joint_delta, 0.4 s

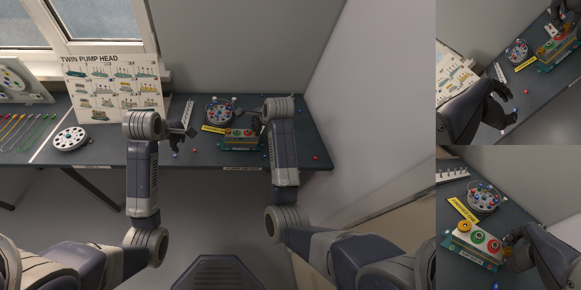R joints -12 35 8 84 -8 -82 5, 601 -151 100, 0 1 -100, 100 -4 0, 15, tips 12 30 123, 24 58 124, 7 64 125, -10 42 56, -22 42 51. L joints -14 25 8 108 -3 -97 -3, 503 141 133, -1 1 -100, -99 13 1, 31, tips 15 -24 124, 24 -70 125, 6 -70 125, -10 -40 66, -22 -39 59. Torso joints 582. Base. Head 0 52. Camera 109 1 636, 61 0 -79, 0 -100 0

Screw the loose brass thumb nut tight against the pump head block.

R477503499495416486617485t509533486i498490496m498481491r500501500l500500500 L499500499500499500501501t500500500i500500500m500500500r499501500l500500500 B500500500
